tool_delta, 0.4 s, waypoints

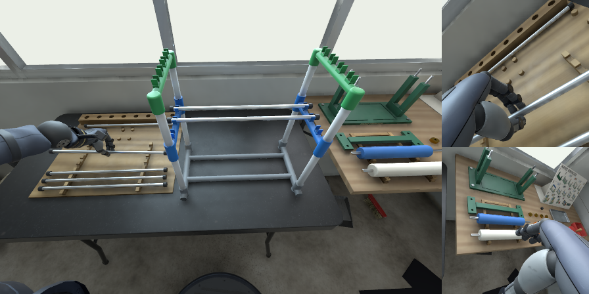R 470 264 208, 0 100 0, 56 0 83, 96, tips 15 -12 123, 21 106 124, 4 106 125, -13 107 122, -28 104 102. L -426 538 450, 0 100 0, 4 0 -100, 6, tips 15 -36 124, 24 -57 126, 7 -58 125, -10 -41 59, -21 -39 54. Base. Head 6 49. Camera 607, 0 75 66, 100 0 0

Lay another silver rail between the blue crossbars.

R500500500 L502500394499496500494t502481493i498509497m499509496r500500498l500498497 E501500
